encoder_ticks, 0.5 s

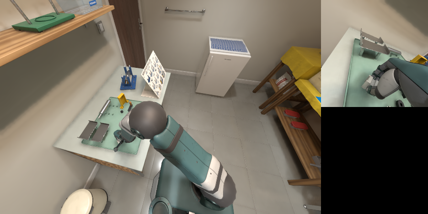R joints -71 44 114 -17 18, 213 531 41, -16 11 -98, 54 84 0, 18, tips 16 31 124, 21 63 125, 4 64 125. Torso joints 660. Base. Camera 12 189 803, 59 13 -80, 21 -98 0
1236,2554,3349,1850,2251,18,16,31,124,21,63,125,4,64,125,660,0,0,2048

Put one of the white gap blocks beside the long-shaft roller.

1221,2552,3326,1892,2019,3,16,34,123,21,60,125,4,63,125,660,0,0,2048
